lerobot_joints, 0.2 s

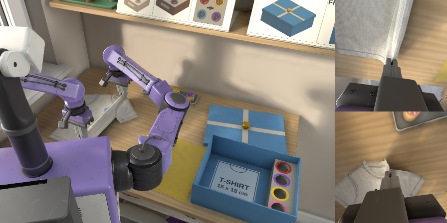R joints 82 33 109 73 -67 -124 115, 631 -217 59, 14 -10 -99, -57 -82 0, 4. L joints 148 -8 47 102 -7 -61 41, 391 -50 59, 0 0 -100, -57 -82 0, 3. Torso joints 566. Base. Camera -447 -211 841, 76 -14 -64, -18 -98 1
{"right_j1.pos": 82.4, "right_j2.pos": 32.5, "right_j3.pos": 109.5, "right_j4.pos": 73.5, "right_j5.pos": -66.8, "right_j6.pos": -124.2, "right_j7.pos": 114.9, "right_grip.pos": 4, "left_j1.pos": 148.0, "left_j2.pos": -7.7, "left_j3.pos": 47.1, "left_j4.pos": 102.4, "left_j5.pos": -7.1, "left_j6.pos": -60.9, "left_j7.pos": 41.0, "left_grip.pos": 4, "t1.pos": 565.6, "forward.pos": 0.0, "left.pos": 0.0, "turn_left.pos": 0.0}

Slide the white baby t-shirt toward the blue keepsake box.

{"right_j1.pos": 84.8, "right_j2.pos": 30.4, "right_j3.pos": 108.0, "right_j4.pos": 74.3, "right_j5.pos": -70.7, "right_j6.pos": -123.8, "right_j7.pos": 117.0, "right_grip.pos": 3, "left_j1.pos": 149.3, "left_j2.pos": -4.6, "left_j3.pos": 46.5, "left_j4.pos": 102.3, "left_j5.pos": -6.0, "left_j6.pos": -64.4, "left_j7.pos": 40.0, "left_grip.pos": 4, "t1.pos": 565.6, "forward.pos": 0.0, "left.pos": 0.0, "turn_left.pos": 0.0}
